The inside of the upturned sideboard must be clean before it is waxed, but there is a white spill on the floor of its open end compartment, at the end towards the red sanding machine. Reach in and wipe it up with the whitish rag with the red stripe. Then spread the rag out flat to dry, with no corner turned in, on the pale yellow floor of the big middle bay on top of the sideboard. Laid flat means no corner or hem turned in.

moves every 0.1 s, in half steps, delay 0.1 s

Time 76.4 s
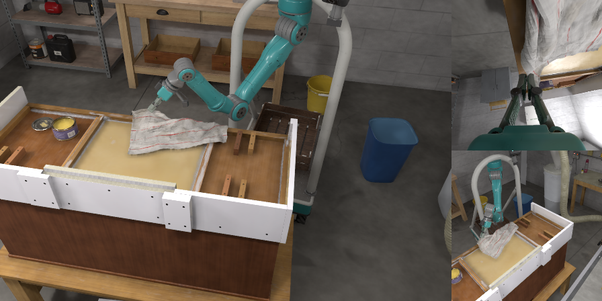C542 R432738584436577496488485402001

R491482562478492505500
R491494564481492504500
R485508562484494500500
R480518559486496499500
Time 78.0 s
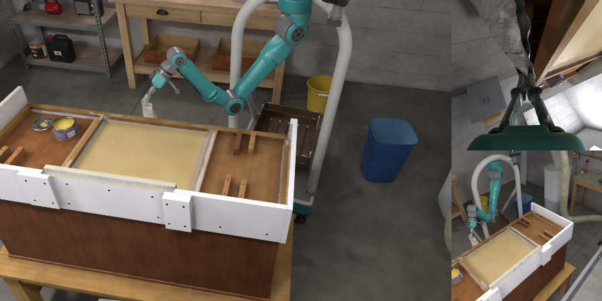C542 R421746609439574472496461408001

hold
hold
hold
hold
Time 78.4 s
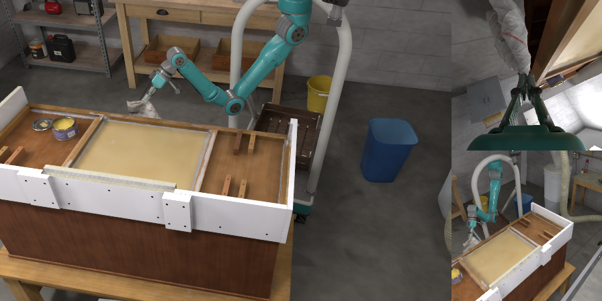C542 R421746609439574472496461408001

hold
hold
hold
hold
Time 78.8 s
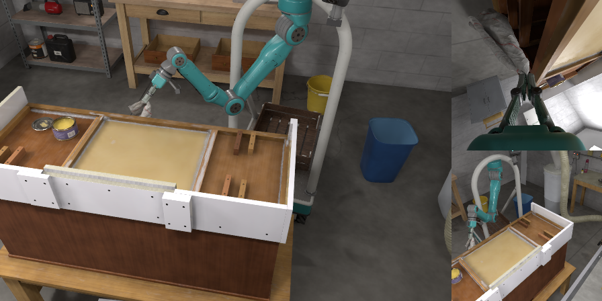C542 R421746609439574472496461408001

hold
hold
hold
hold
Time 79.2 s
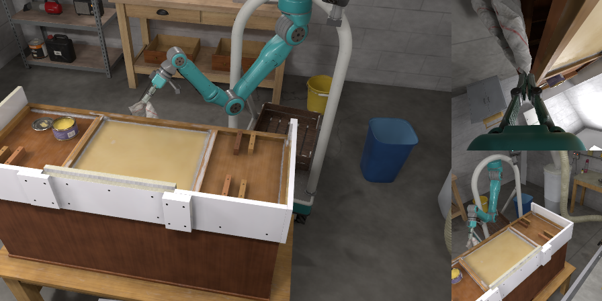C542 R421746609439574472496461408001

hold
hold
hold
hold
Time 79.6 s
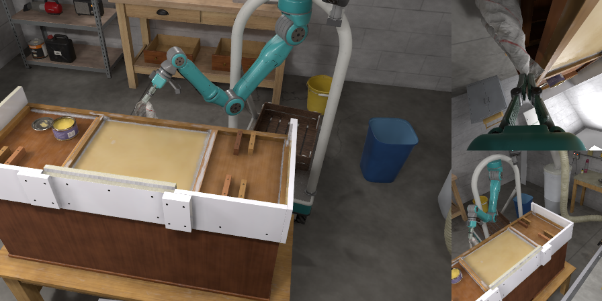C542 R421746609439574472496461408001

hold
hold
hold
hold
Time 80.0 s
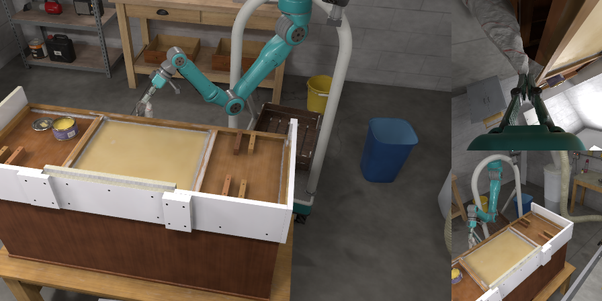C542 R421746609439574472496461408001

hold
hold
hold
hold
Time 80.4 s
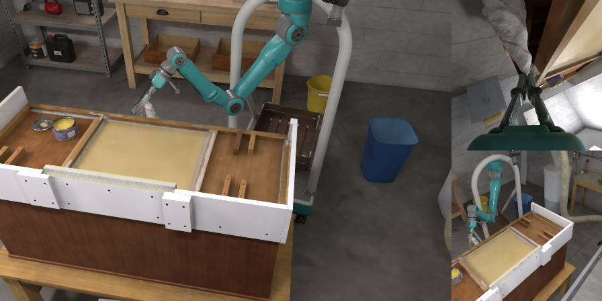C542 R421746609439574472496461408001

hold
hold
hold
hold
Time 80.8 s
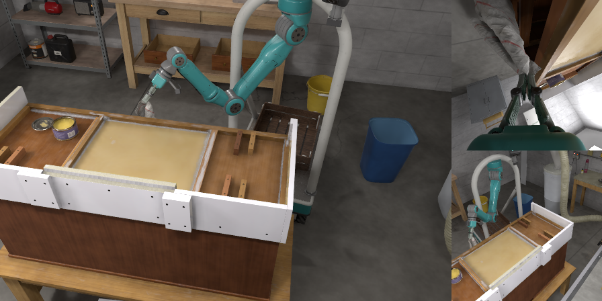C542 R421746609439574472496461408001

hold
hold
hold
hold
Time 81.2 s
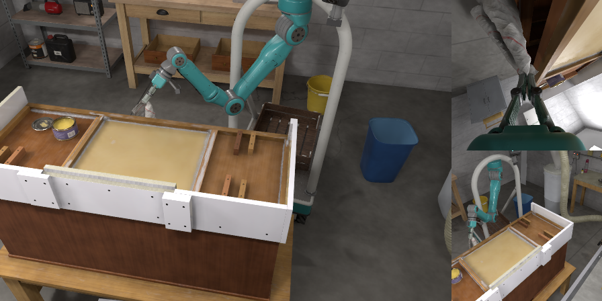C542 R421746609439574472496461408001

R508476502501502504500
R516452504504502507500
R522430503506502510500
R524420502507502514500
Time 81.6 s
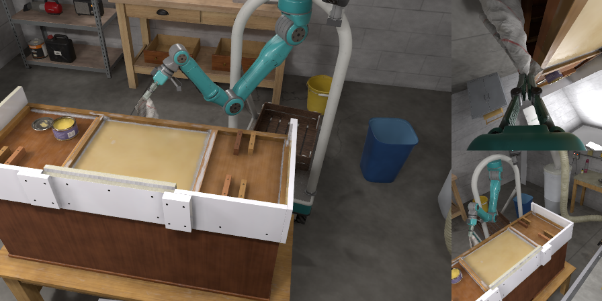C542 R423740610436572474496463407001

R527410500508504516500
R529404501508504516500
R533398502508504518500
R535396498509504521500
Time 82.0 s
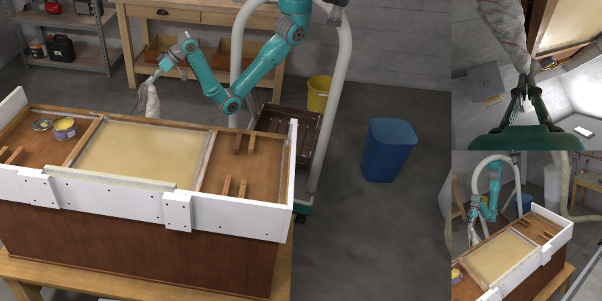C542 R429720610427566480498469405001

R536394494511506523500
R535392490511504523500
R538392487509504521500
R539394485509504521500
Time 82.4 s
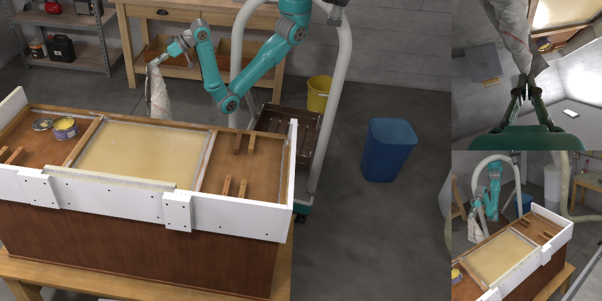C542 R437698608417554486500476403001

R538396480509504521500
R539396476510504519500
R542398473511502515500
R543402467509502513500
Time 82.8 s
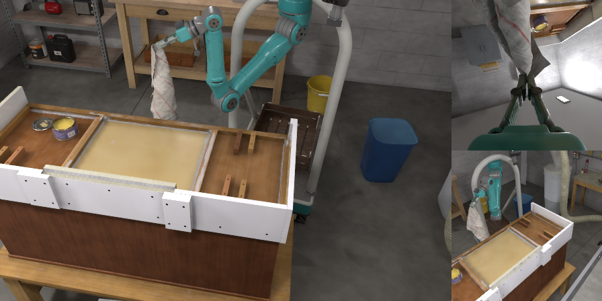C542 R445675603410542492500483401001

R543406457510502511500
R546414447510502509500
R548424438509500504500
R550434428508498502500
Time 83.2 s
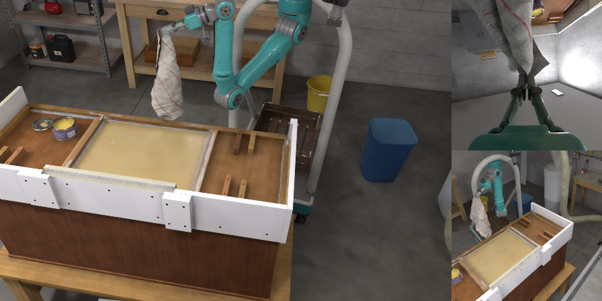C542 R454656592407537496500490400001

R551446418508498500500
R550458411507496498500
R549470407507496496500
R549476407508496494500
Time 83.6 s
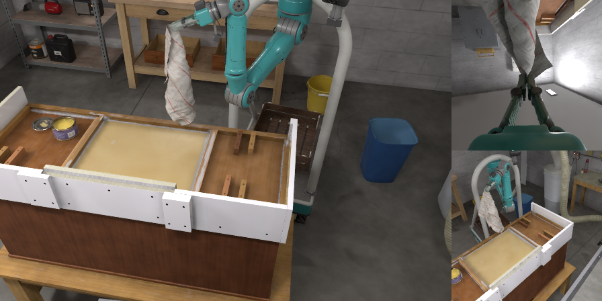C542 R465646574408539497502496400001

R548480405508496492500
R548482405506496491500
R548484403506496493500
R548484405508496494500
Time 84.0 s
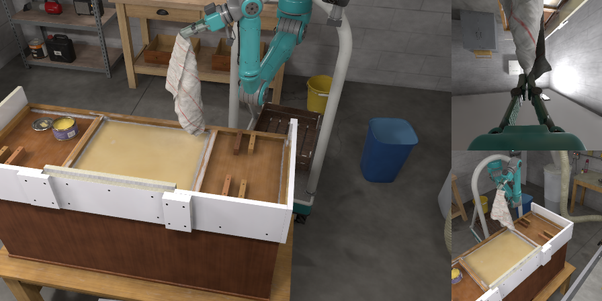C542 R476642552410544498503502400001

R548484405508496494500
R548484405508496492500
R546484404508496492500
R545482408506494493500
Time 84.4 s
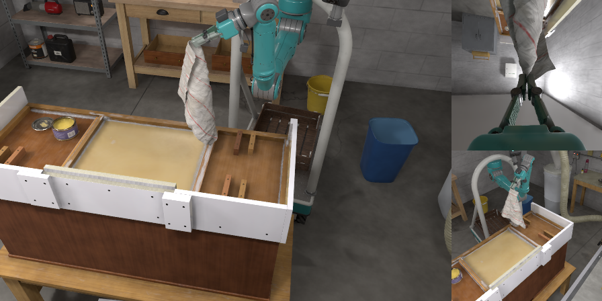C542 R486639531413550500505508400001

R540484419505494495500
R535488432505496495500
R525490448503496495500
R519490463501496496500
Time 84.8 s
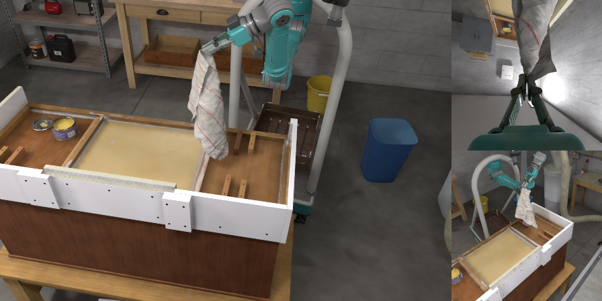C542 R495636513415553500508513401001

R509494482
hold
R499498504
hold
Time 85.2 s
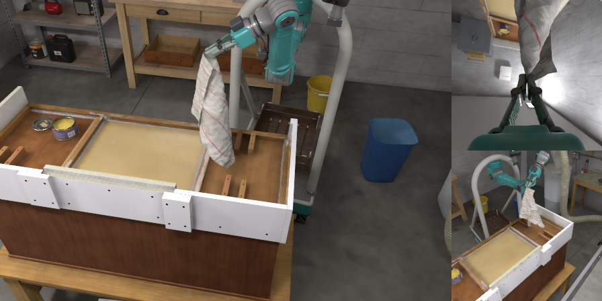C542 R496636509416554499509513401001

hold
hold
R499496504
R497496505
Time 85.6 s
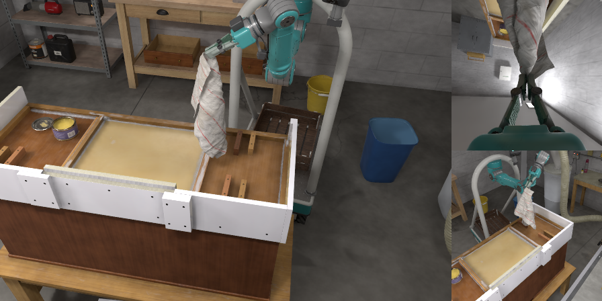C542 R496636509416554499509513401001

hold
hold
hold
hold
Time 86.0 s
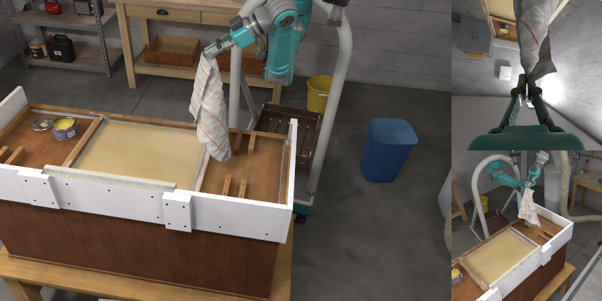C542 R496636510416554499509513401001

hold
hold
hold
hold
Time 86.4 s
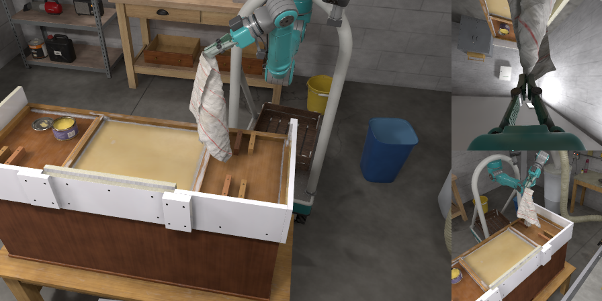C542 R496636510416554499509513401001

hold
hold
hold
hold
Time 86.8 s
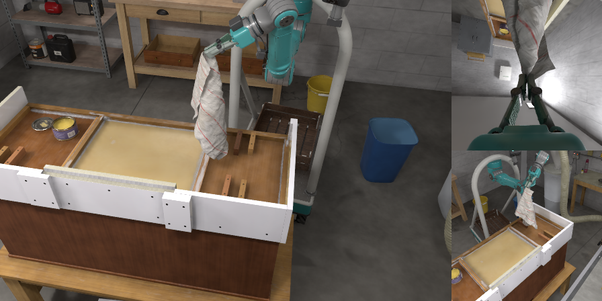C542 R496636510416554499509513401001

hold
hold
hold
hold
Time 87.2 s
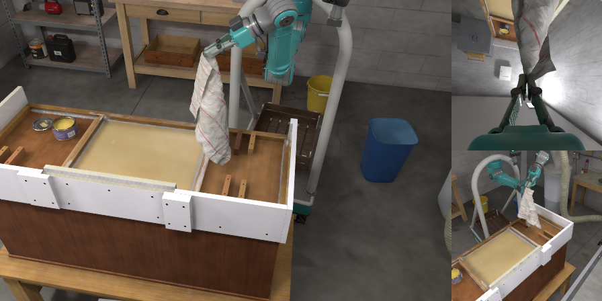C542 R496636510416554499509513401001

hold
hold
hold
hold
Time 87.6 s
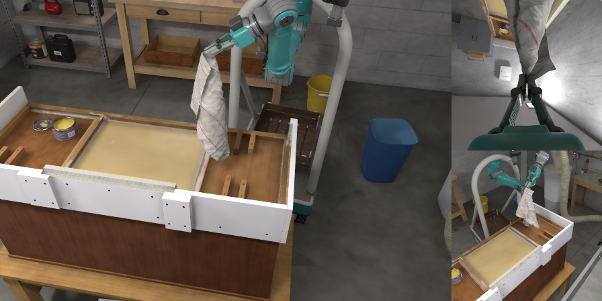C542 R496636510416554499509513401001

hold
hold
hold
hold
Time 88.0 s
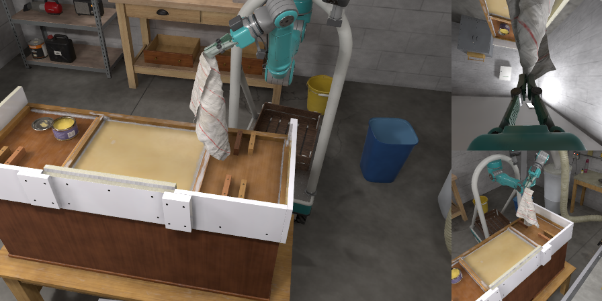C542 R496636510416554499509513401001

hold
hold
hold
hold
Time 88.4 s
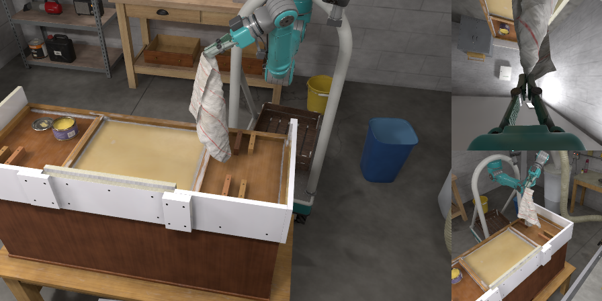C542 R496636510416554499509513401001

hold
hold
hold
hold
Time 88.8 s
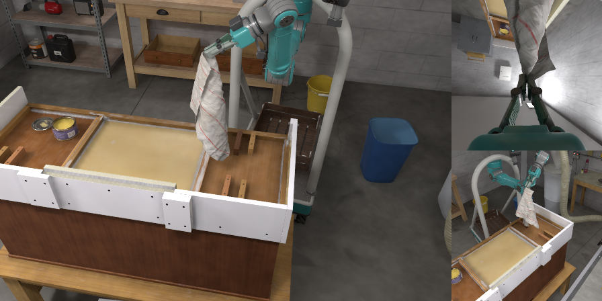C542 R496636510416554499509513401001

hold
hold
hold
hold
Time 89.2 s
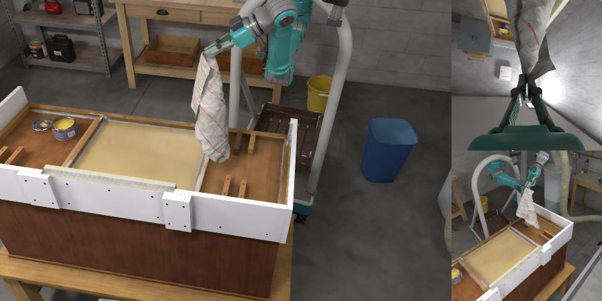C542 R496636510416554499509513401001

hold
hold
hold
R490518514500496500500
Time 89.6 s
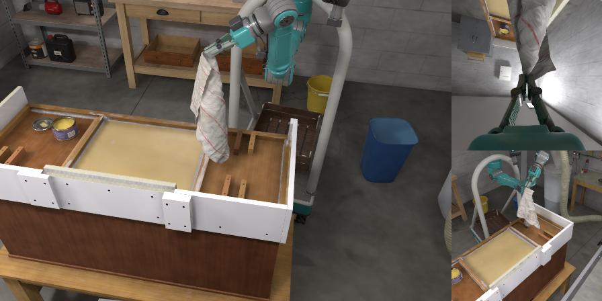C542 R496636510416554499509513401001

R481540528498494500500
R469558542496492501500
R469564552495488503500
R470566563499486506500
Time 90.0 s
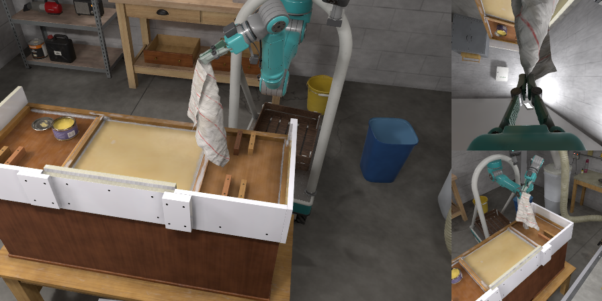C542 R491645516416554493515510402001

R475562570502484507500
R479554577507480512500
R487544581511478515500
R497526582514478520500
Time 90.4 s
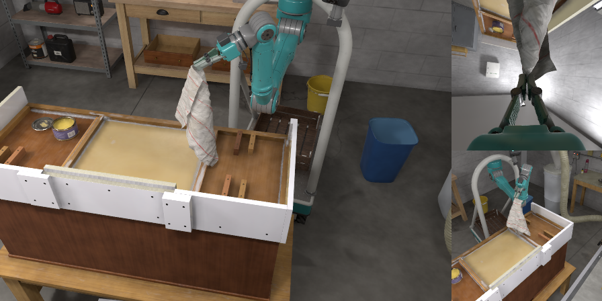C542 R486659531414547481528514405001

R505512580517478523500
R511502575519480523500
R512496571521480522500
R515490567521480522500
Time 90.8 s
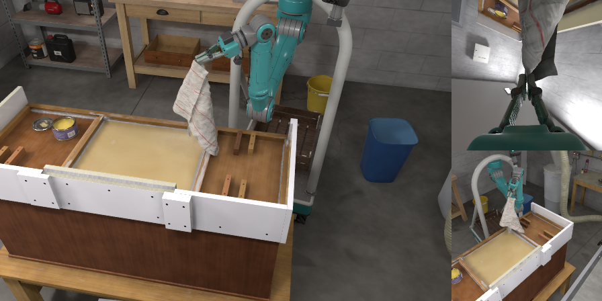C542 R487662547411536472540531414001

R515488565521482524500
R507494563523482522500
R495504563526482519500
R475520562530486511500
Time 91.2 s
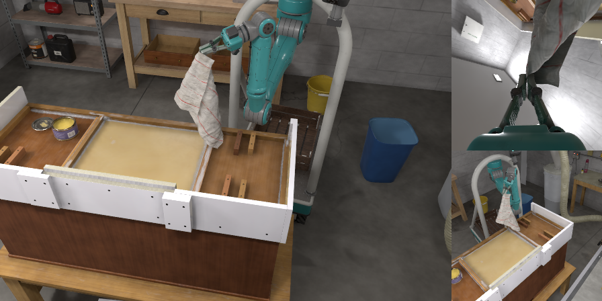C542 R489661561410526464545552427001

R456536553532490506500
R440548529524498495500
R431556504516508485500
R428558485509514480500
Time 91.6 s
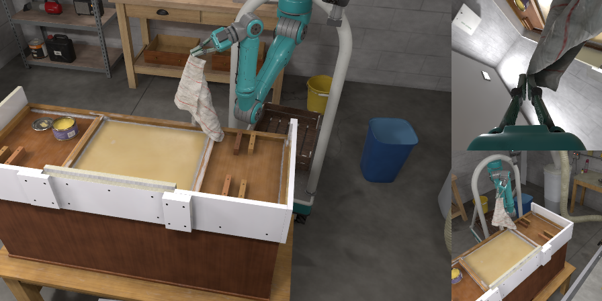C542 R478670569412533466547565441001

R430558475504518476500
R434556467498520475500
R437554462496522474500
R440552459494524474500
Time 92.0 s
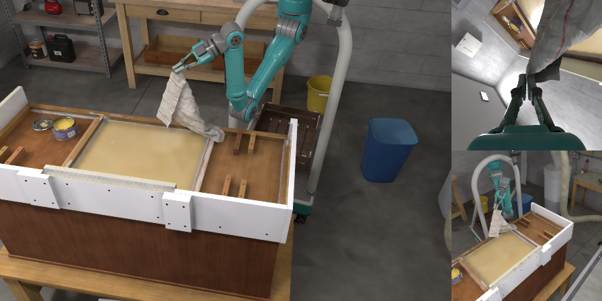C542 R463683563416549479550558435001

R444550458492524475500
R455540466493520480500
R469528476493514486500
R484512488496508493500
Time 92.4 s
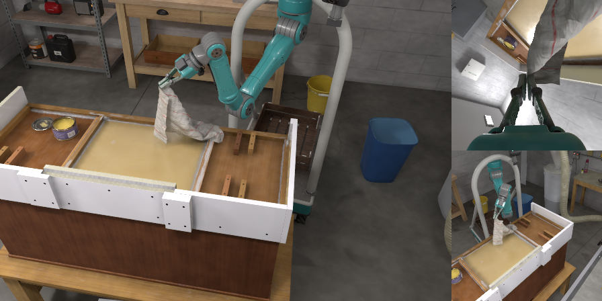C542 R451694555422562490547547425001

hold
R502496500
hold
hold
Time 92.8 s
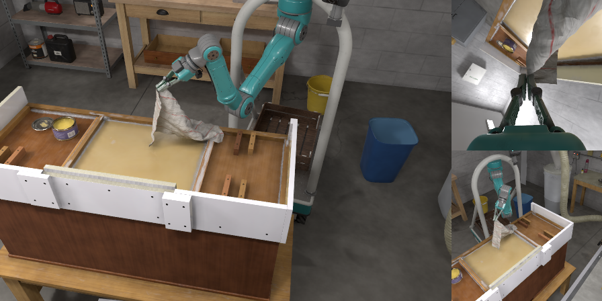C542 R450695554423564491547545424001

hold
R504496501498500500500
R506496499
hold
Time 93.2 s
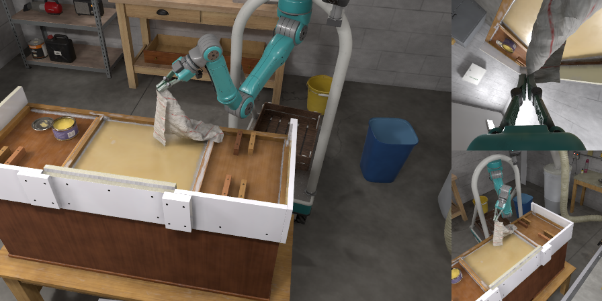C542 R450695553424564490547544423001

hold
hold
hold
R510496494486500497500
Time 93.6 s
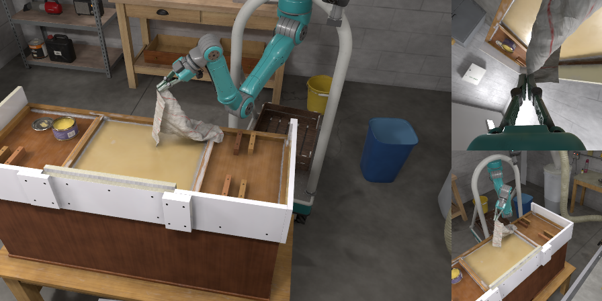C542 R450695553424564490547544423001

R520494484473500493500
R521494480467502490500
R515498479467504490500
R502500482467508490500
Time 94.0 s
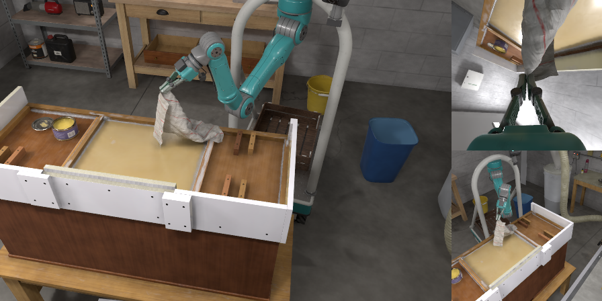C542 R454694549427565479547526416001

R489504487469514491500
R468508494476522490500
R449514500482528489500
R437516503486532490500
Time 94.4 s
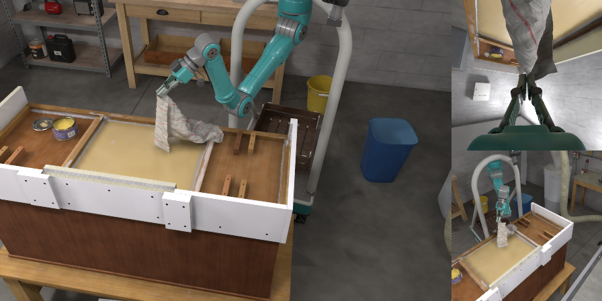C542 R449696547429566476537505407001

R433518504490532491500
R433518506490532491500
R432518508490532491500
R433520506490532489500
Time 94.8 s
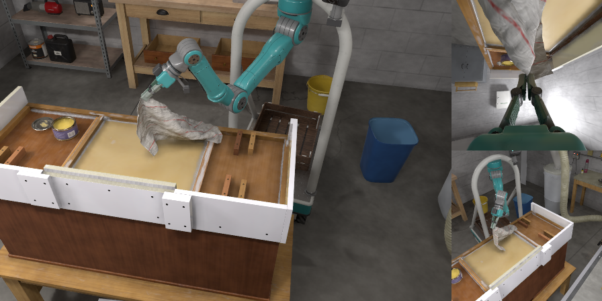C542 R434701547429570488513496401001

R433520506490534489500
R433522513492534490500
R434528517492532490500
R436536528490530489500
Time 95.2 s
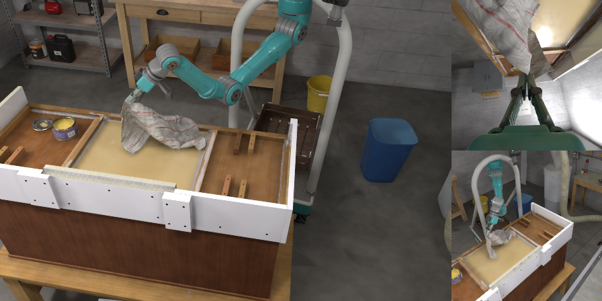C542 R419707549434575501487489401001

R439542539493530488500
R450550554495524486500
R466556564497516487500
R483558572500508490500
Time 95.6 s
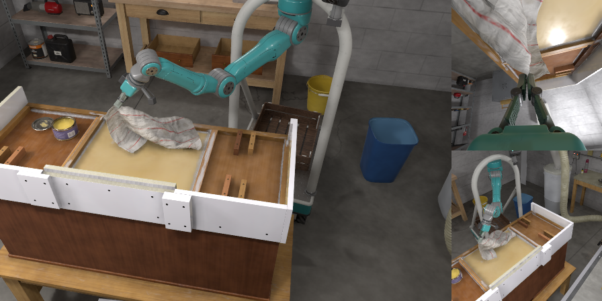C542 R406717558443581509467487407001

R498556576504500493500
R512554577506494493500
R522552577506490493500
R525550576506488493500
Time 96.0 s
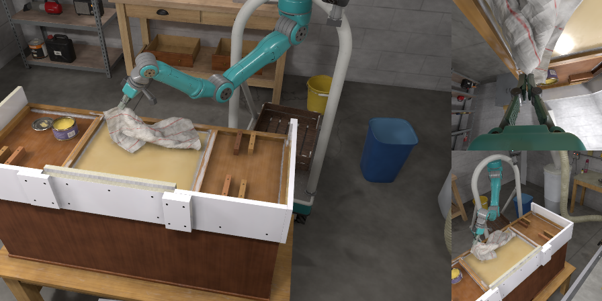C542 R406730574447584510467491406001

R524550578506486493500
R526552578507486496500
R527552576507488496500
R525550576508488494500
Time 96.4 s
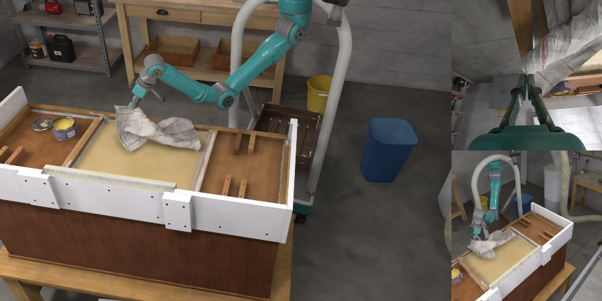C542 R411742591449586508477496403001

R523546574508488494500
R520538560505490495500
R516528543503492497500
R509512523502496499500
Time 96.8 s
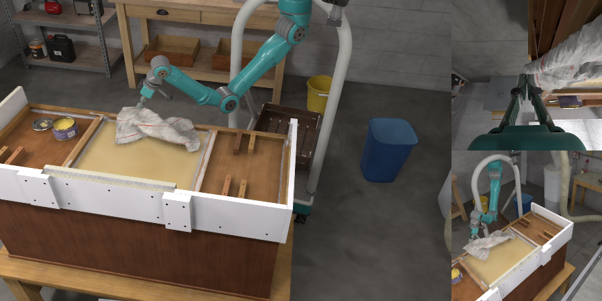C542 R416752605452587508485501401001

R504502507
hold
hold
R502496500500500500520
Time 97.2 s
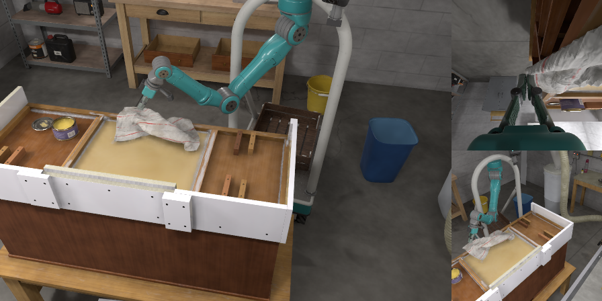C542 R416753606452587508486502401001

hold
hold
hold
hold
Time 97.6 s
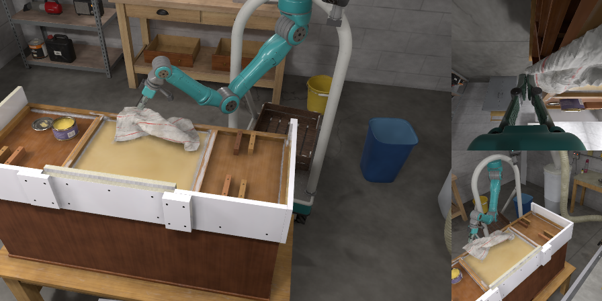C542 R416753606452588508486502401003

hold
hold
hold
hold
